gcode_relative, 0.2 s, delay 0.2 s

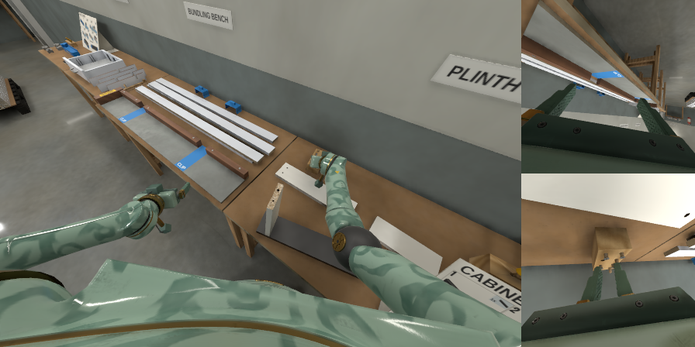R 665 -171 80, 73 0 -68, 0 100 0, 22. L 387 383 146, 79 21 -57, -27 96 -2, 110. Base. Head 9 53. Camera 105 12 671, 60 10 -79, 16 -99 0

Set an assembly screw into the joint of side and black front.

T1 G91 G1 X0.8 Y0.6 Z-6.4
